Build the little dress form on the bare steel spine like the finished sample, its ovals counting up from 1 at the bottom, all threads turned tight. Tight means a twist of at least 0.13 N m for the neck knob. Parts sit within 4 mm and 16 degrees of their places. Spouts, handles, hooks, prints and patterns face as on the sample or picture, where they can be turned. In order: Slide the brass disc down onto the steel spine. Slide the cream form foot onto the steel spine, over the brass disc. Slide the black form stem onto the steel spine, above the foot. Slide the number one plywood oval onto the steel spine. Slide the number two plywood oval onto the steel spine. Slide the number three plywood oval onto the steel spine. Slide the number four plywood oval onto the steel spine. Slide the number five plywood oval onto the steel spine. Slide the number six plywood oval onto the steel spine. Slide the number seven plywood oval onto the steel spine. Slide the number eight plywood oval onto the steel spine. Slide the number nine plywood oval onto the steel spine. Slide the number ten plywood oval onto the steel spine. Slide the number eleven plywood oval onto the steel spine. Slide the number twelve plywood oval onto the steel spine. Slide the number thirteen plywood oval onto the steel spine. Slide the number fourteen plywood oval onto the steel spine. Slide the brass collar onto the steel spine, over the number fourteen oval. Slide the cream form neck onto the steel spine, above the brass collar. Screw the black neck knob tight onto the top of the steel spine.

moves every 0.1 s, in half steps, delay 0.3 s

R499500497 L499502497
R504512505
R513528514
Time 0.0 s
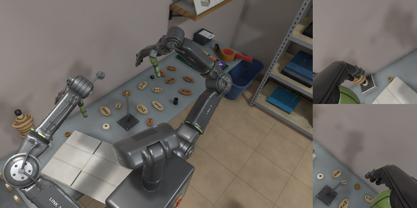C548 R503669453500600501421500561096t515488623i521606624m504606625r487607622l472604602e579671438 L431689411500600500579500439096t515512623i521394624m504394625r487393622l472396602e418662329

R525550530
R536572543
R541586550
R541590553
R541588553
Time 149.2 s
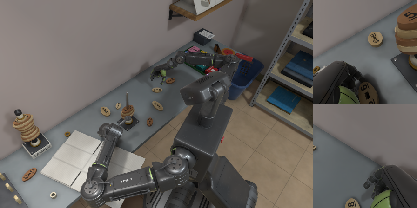C548 R519762537483593467412500548035t515512624i515582625m506543575r490540566l478539560e622712524 L457778439513598514573500432041t515492625i515416625m506456574r490460566l479461560e458728339

Lt501488499i501512499m500500497r500500497l501499497
Li501511499m500500497r500500497
L500498500m500500497l501500498
L500480500m500500497r500500497l500500498
L502456504501502498500e495472503
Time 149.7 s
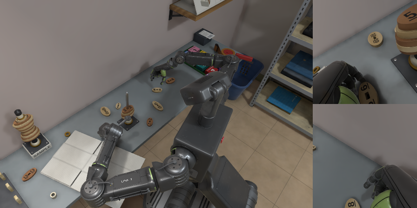C548 R519762537483593467412500548035t515512624i515582625m506543575r490540566l478539560e622712524 L457778439513598514573500432039t515491625i515417626m506456570r490460562l479460556e458728339

L505430517500520500500m500500497r500499497l500500498
L509410533500540500500
L510402544500552500500m500500497r500499498l500499498
L511404547500556500500
L512406548500556500500
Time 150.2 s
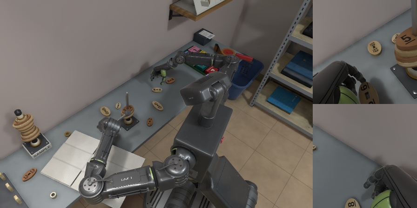C548 R519762537483593467412500548035t515512624i515582625m506543575r490540566l478539560e622712524 L458767442514598512566500425039t515491624i515417625m506456566r490460559l479460553e457722340

L513406547500556500500m500499499r499499499l500499499
L513406547500558500500
L515406548501558498500
L515406548501558498500r500498499e513458593
L515406548502556501500e522452600
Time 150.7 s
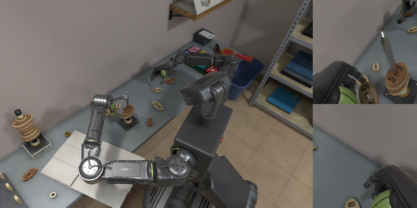C548 R519762537483593467412500548035t515512624i515582625m506543575r490540566l478539560e622712524 L461740455519598503520499402039t515491624i515417625m506456563r490458557l478459551e455711353

L519412546502556501500e534450605
L527422543502556501500
L547446538502556501500
L562470532500554500500
L559490522500544500500e542478560
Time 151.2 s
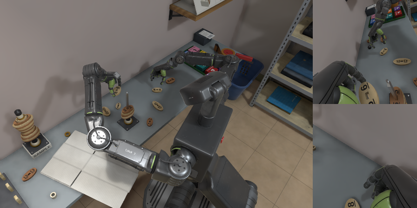C548 R519762537483593467412500548035t515512624i515582625m506543575r490540566l478539560e622712524 L466715468518598493466499406040t515491624i515417625m506455563r490457556l478459551e460699380

L547502512500530500500e526484531
L524504502500514500500e511492512
hold
L498502499
hold
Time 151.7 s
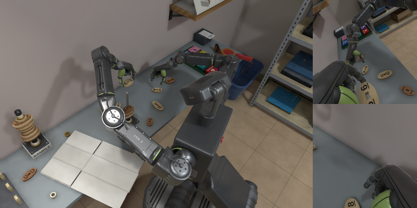C548 R519762537482593467412500548035t515512624i515582625m506543575r490540566l478539560e622712524 L480709475514598486432499427040t515491624i515417625m506455563r490457556l478459551e471691400

L501502496
L498504477502500501500
L491506460
L489510453
L491514457
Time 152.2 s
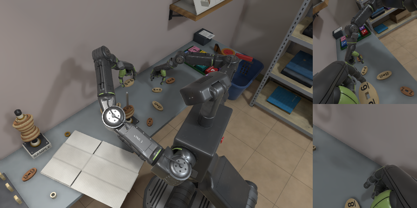C548 R519762537482593467412500548035t515512624i515582625m506543575r490540566l478539560e622712524 L480709474514598486432499427040t515490624i515417625m506455563r490457556l478459551e471691400

L496510473
hold
hold
hold
hold
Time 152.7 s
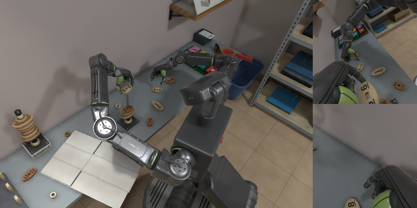C548 R519762537483593467412500548035t515512624i515582625m506543575r490540566l478539560e622712524 L478711465514598487432500427040t515491624i515417625m506455563r490457556l478459551e464695389

hold
L498500496
hold
hold
L500500497
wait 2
L500504497
L500508497
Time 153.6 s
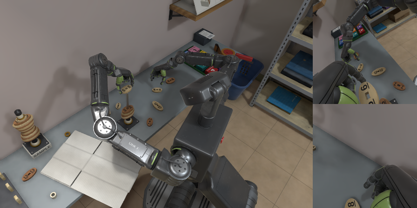C548 R519762537483593467412500548035t515512624i515582625m506543575r490540566l478539560e622712524 L478711465514598487432500427040t515491624i515417625m506455563r490457556l478459551e464695389

L500510497503498500500
L500512497
L500512497500500500500
L501512498
L501512498t502488499i500511499
L500510497
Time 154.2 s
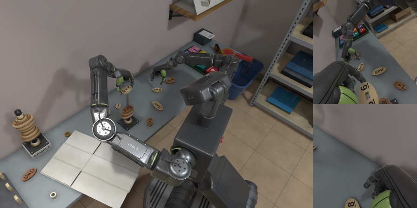C548 R519762537483593467412500548035t515512624i515582625m506543575r490540566l478539560e622712524 L478713465514598488432501426040t515491624i515417625m506455563r490457556l478459551e463697388

L500510497
L500510497
L500512497
L500512497
L500512497t499489499
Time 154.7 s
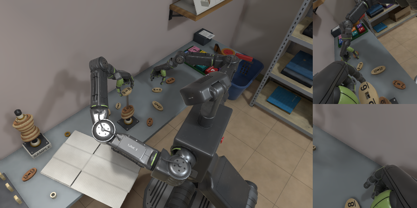C548 R519762537483593467412500548035t515512624i515582625m506543575r490540566l478539560e622712524 L478716465514598487432500427039t517490624i514417625m506455563r490457556l478459551e463698388

L500510497
L500510497
L500508497
L500506497
hold
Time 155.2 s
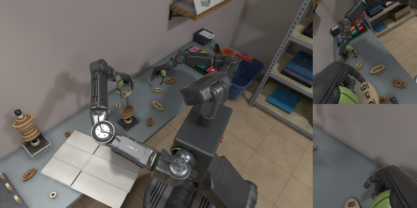C548 R519762537483593467412500548035t515512624i515582625m506543575r490540566l478539560e622712524 L478719465514598487432500427040t516490624i514417625m506455563r490457556l478459551e462700388

hold
hold
L501514498498500499500e499502494
L500528500497500497500
L497536500493500492500
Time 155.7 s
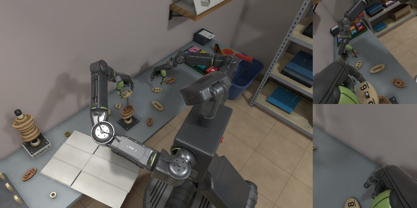C548 R519762537482593467412500548035t515512624i515582625m506543575r490540566l478539560e622712524 L478720465514598487432500427039t515490624i514416625m506455563r490457556l478459551e462701387

L497536500490500487500
L497538500487500487500
L497538500489500488500
L498540499490500490500
L498546499493500492500
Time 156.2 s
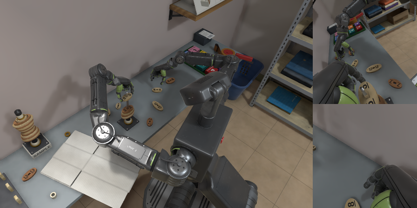C548 R519762537483593467412500548035t515512624i515582625m506543575r490540566l478539560e622712524 L478727466521596481432500427039t515490624i514416625m506455563r490457556l478459551e462704389

L498560499
L498568499498500499500e495532493
L498556499
L500536497
L500520497
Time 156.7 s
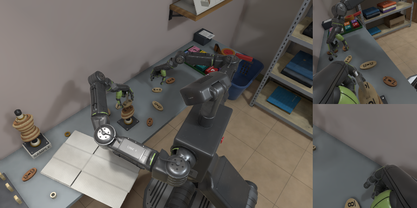C548 R519762537482593467412500548035t515512624i515582625m506543575r490540566l478539560e622712524 L478741466527593475432500427039t515490624i514416625m506455563r490457556l478459551e463712392

hold
hold
Lt499489500
Lt499492500i501509500
L498500499t500497500i501503500
Lt501501500i500499500
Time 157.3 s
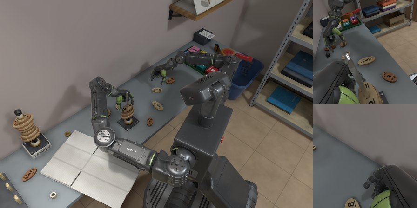C548 R519762537482593467412500548035t515512624i515582625m506543575r490540566l478539560e622712524 L478747466527593475432500427039t516490624i515416625m506455563r490457556l478459551e462716391

L498502499t500503500i499497500
L496500502t500505500i499495500
L484490513t500509500i500491500m500501505r500502504l500500503
L477478528500496500500t500507500i501493500m500502507r500501503l500501503
L487470548500482500500i501497500m500501509r500502507l501502506
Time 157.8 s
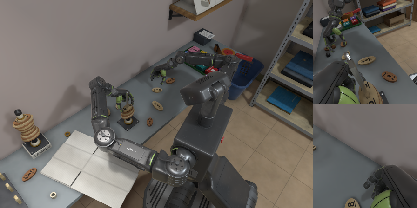C548 R519762537483593467412500548035t515512624i515582625m506543575r490540566l478539560e622712524 L478747466527593475432500427042t516492624i515414625m506455563r490457556l478459551e462716391

L503466567500468500500t499493500i500506500m500500507r500502508l501502507e525466536
L527462571502454501500t500488500i500512500m500499505e507464513
L547464566502446501500i500512500
L554470554502442501500t500499500i500502500
L553480546500442500500t500494500i500506500m500500498r500500498l500500498
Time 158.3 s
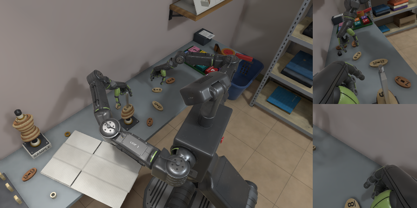C548 R519762537483593467412500548035t515512624i515582625m506543575r490540566l478539560e622712524 L475741477531593478442500419051t515498624i515408625m506457572r490459563l479461557e468710400

L554488536501442498500t500501500i500501500m500501500r500500499l500500499
L551496526501442498500t500495500i500507500m500500499e493458474
L547504512501442498500t500499500i500501500m500500501r500500501l500500501e499440476
L544512502501442498500t500497500i500504500e506434479
L542520493501444498500t500499500i500498500
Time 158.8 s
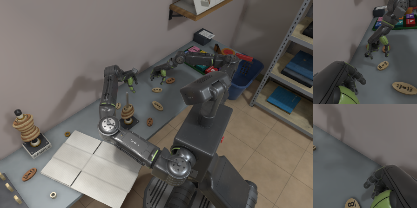C548 R519762537483593467412500548035t515512624i515582625m506543575r490540566l478539560e622711524 L489734493537593496491499400034t515487625i515420626m506456573r490460565l479461559e466703396

L538528485500444500500
L537538473498442499500t500501500e516462503
L536546462500442497500e511488512
L531554453501442498500
L527562445500442500500
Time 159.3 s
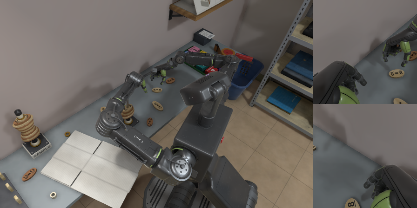C548 R519762537483593467412500548035t515512624i515582625m506543575r490540566l478539560e622712524 L500738494533593516543500410032t515485625i515421626m506456574r490460566l478461560e469685391

L528568437500442500500e515516535
L527574432500440500500e503560544
L527576429498440499500e498600550
L527574432498442499500e505616551
L521560445500454500500e511606540
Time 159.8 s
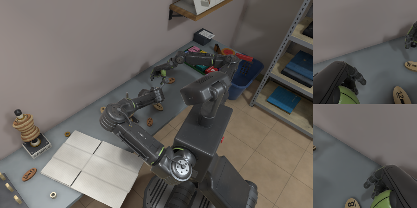C548 R519762537483593467412500548035t515512624i515582625m506543575r490540566l478539560e622712524 L508754481520593531583500445033t515486625i515420626m506456574r490460566l478461560e472685397

L516542461500468500500e508586525
Re500498500 L508524478498482499500e509548515
hold
hold
hold
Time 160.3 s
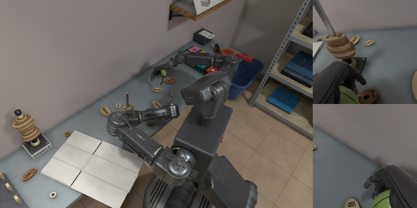C548 R519762537482593467412500548035t515512624i515582625m506543575r490540566l478539560e622711524 L514769466505593538599500487033t515486625i515420626m506456574r490460566l478461560e473711407

hold
L500502497500500500500
L494508498e497510497
L482522501e487530484
L475534503500502500500e485550477
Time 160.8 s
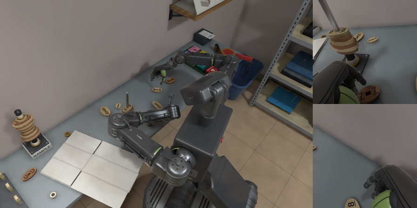C548 R519762537482593467412500548035t515512624i515582625m506543575r490540566l478539560e622712524 L514771465504593537599500490033t515486625i515420626m506456574r490460566l478461560e473713408

L482538501e488552480
L493532499t500489500i500511500e497550487
L498516499t500488500i500512500e501536493
L498508499t500498500i500503500e501520496
Lt499492499i500505499m500500499r500500499l501500499
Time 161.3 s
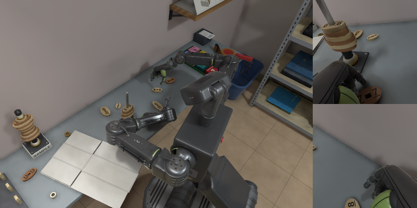C548 R519762537483593467412500548035t515512624i515582625m506543575r490540566l478539560e622712524 L510778465504593537599500489033t515486625i515421626m506456574r490460566l478461560e471722404

Lt500488498i501509498m500500497r500500497l501500497
Lt500485497i501512497
Lm500500497r500500497
Lm500500497r500500497l501500498
Lm500500497l501499498
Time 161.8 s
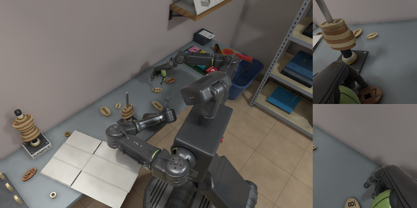C548 R519762537482593467412500548035t515512624i515582625m506543575r490540566l478539560e622711524 L510778466505593537599500489020t516479625i515431625m506456572r490460564l479461558e471727403

L497496497m500500497r500500497l501499498
L497474497m500500497r500500497l500500498e500508497
L494442498502506501500t499490498i501509498m500500497l500500498e490494490
L488410498502516501500t500494499i501505499m500500497r500499498l500500498e475444480
L482390501500526500500t500495500i501504500m500499498l500499499e470398470
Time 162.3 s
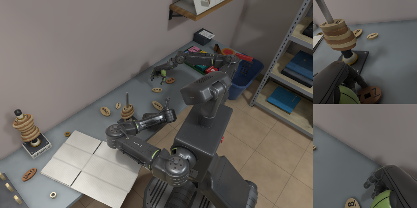C548 R519762537482593467412500548035t515512624i515582625m506543575r490540566l478539560e622712524 L510777465504593537599500489019t516477624i515431625m506456568r490460560l479460555e471727403

L477384500500530500500m500499500r499498500e468378451
L477384497500532500500m500500501l500499501e476402444
L477384497500532500500m500500502l500500501e479428440
L476386498501532498500e484446441
L470388499501530498500
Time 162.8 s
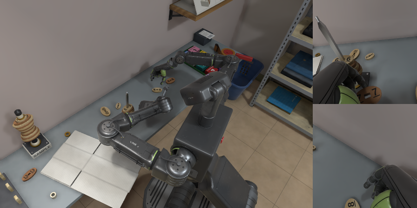C548 R519762537482593467412500548035t515512624i515582625m506543575r490540566l478539560e622712524 L505747466512593535594500466020t515477625i515430626m506456565r490459558l479459553e464704392

L463390498500530500500
L451396497500534500500e488490454
L437416498502532501500
L423454497502520501500
L423484497500510500500t501495499r500500501
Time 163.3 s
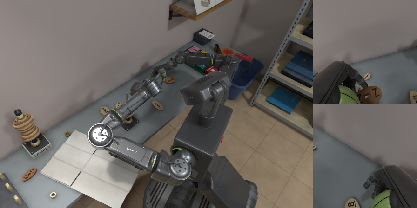C548 R519762537482593467412500548035t515512624i515582625m506543575r490540566l478539560e622712524 L498719465521593530582500443020t515477625i515430626m506456566r490458559l478459553e461694380

L434504498t502495499
L456512498
L480510496
L495504496502500501500
L501502498
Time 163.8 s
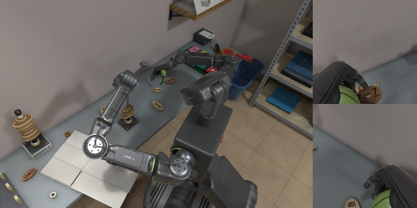C548 R519762537483593467412500548035t515512624i515582625m506543575r490540566l478539560e622712524 L479711465525593527573500432020t516477625i515430626m506456566r490459559l478459554e458697371

hold
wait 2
L501506498
L501510498
L500512497
L500510497
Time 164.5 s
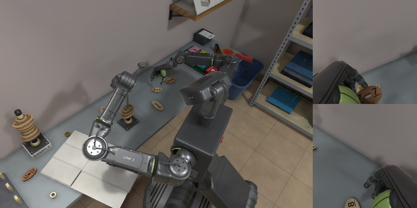C548 R519762537483593467412500548035t515512624i515582625m506543575r490540566l478539560e622712524 L478711465525593528573500432020t517477625i515430626m506456566r490459560l478459554e457699370

L500510497
L501512498
L501512498
L500510497
L500510497
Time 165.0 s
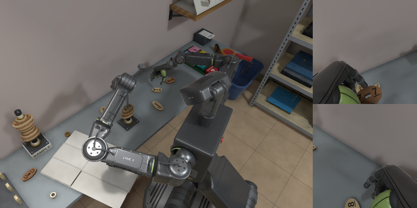C548 R519762537483593467412500548035t515512624i515582625m506543575r490540566l478539560e622712524 L478714465525593528573500432020t517477625i515430626m506456566r490459560l478459554e457700369

L500512497t499496499i500506499
L500512497
L500512497
L500512497
L501510498
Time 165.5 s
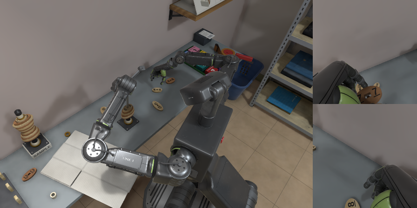C548 R519762537482593467412500548035t515512624i515582625m506543575r490540566l478539560e622712524 L478717465525593528573500432020t517477625i515430626m506456566r490459560l478459554e456702369

L501510498
L500508497
L500506497
hold
hold
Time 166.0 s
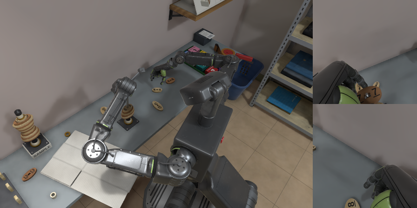C548 R519762537483593467412500548035t515512624i515582625m506543575r490540566l478539560e622712524 L478719465525593528573500432020t516477624i515430626m506456566r490459560l478459554e456704369

hold
L501518498
L500538497
L500560497
L500576497e496538486
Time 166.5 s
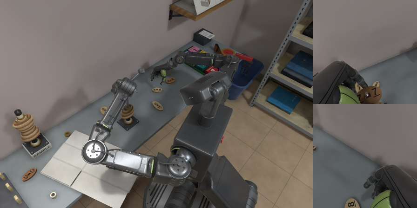C548 R519762537483593467412500548035t515512624i515582625m506543575r490540566l478539560e622712524 L478720465525593528573500432020t516477624i515430626m506456566r490459560l478459554e456704368

L501580498
L500574500
L500554497
L500534497
L500518497
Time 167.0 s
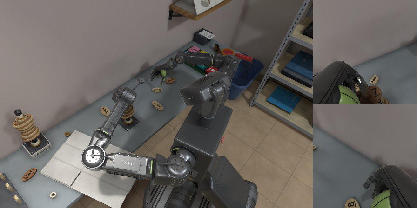C548 R519762537483593467412500548035t515512624i515582625m506543575r490540566l478539560e622712524 L478736465525593528573500432020t516477624i515430626m506456566r490459560l478459554e455713366

hold
hold
hold
R498502499500488500500 Lt500498500i500503500
R498504499500476500500 L500500497t500501500i500501500
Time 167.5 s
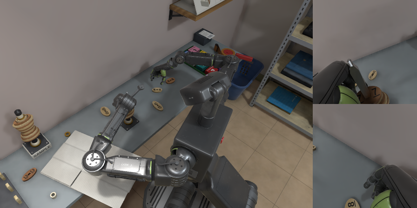C548 R519762537482593467412500548035t515512624i515582625m506543575r490540566l478539560e622712524 L478745465525593528573500432020t516478624i515430626m506456566r490459560l478459554e455718365

R498504499500460500500 Lt500502500i500498500
R498506499500448500500 L498498496t500504500i500496500
R496508499500444500500 L489492488t500508500i500491500m500500502r500500502l500500501
R496508499500442500500 L476488476t500506500m500501505l500500503
R497506497499442502500 L452498461498504499500i500495500m500500505r500499503
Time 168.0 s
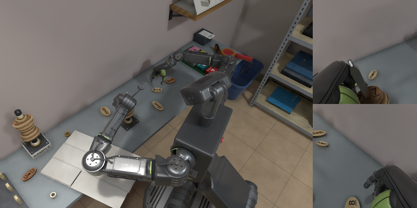C548 R519763537491593464404500527035t515512624i515582625m506543575r490540566l478539560e619714525 L478744465525593528573500432022t516479624i515428626m506456566r490459560l478459554e455718365

R497506497499442502500 L431514455500506500500t499503500i500497500m500500505r500500502
R495508496502442501500 L424540467501508498500t499514500i500486500m500500503r500500502l500500502
R495508496502442501500 L426564484501510498500t499522500i500479500r500500502e505528463
R497508497501442498500 L427574495500512500500t500519500i500482499m500500501r500500502
R500508497501442498500 L431568496499512502500m500500501l501500501
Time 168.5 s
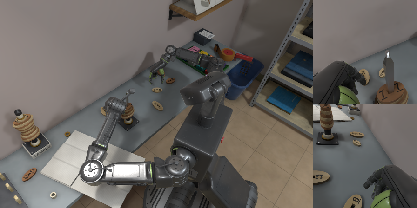C548 R519764537510593464404500473035t515512624i515582625m506543575r490540566l478539560e604722530 L466745457526593527571500430034t515486625i515420626m506456572r490458563l478460556e455719355

R498508496500442500500e425504501 L448554497500508500500r500501501
R498508496500442500500 L467536496502506501500r500501501l501501501
R498506496500442500500 L484518497
R499508494500442500500 Lr500501501
R501508496500444500500e441494491 Ll500501501
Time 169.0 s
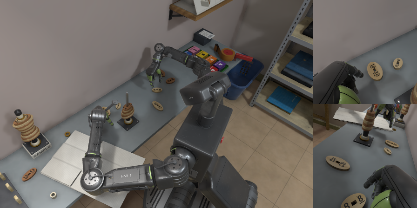C548 R518766537527593475433500426035t515512624i515582625m506543575r490540566l478539560e584727532 L449762456529593524564499423065t515507624i515399625m506456574r490459565l479460558e456727349

R499506494500446500500e452470492
R499506494501446498500e454452493
R501506496500446500500e458446492
R503504497500454500500e465456492
R501504498500466500500 L501502498
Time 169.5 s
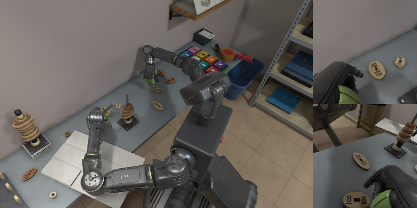C548 R518768537536593492480500402035t515512624i515582625m506543575r490540566l478539560e567724530 L448763456529593524563500422065t515508624i515399625m506456574r490460566l478461560e456728349

R501504498500482500500e488490496
hold
hold
hold
hold
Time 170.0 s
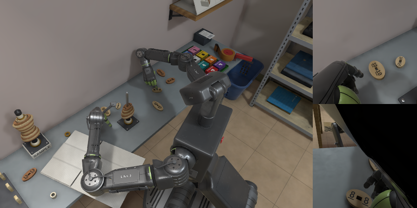C548 R518769537537593504511500401035t515512624i515582625m506543575r490540566l478539560e559715528 L448763456529593523563500422065t515508624i515399625m506456574r490460566l478461560e456728349

hold
L503500500
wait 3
R507516488
R514532480
R513538484
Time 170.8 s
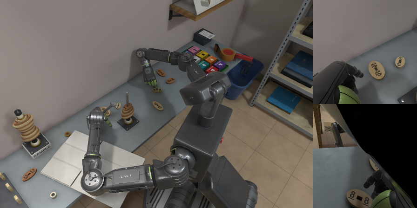C548 R518769537537593504511500401035t515512624i515582625m506543575r490540566l478539560e559715528 L448763456529593524563500423065t515508624i515399625m506456574r490460566l478461560e456728349

R505534491t500506500i500494500
R501520496t500512500i500488500
R503508497t500508500i500491500
Ri500496500m500500499r500500499l501500499
R503504500t500509499i501493499m500500497r500500497l501500497
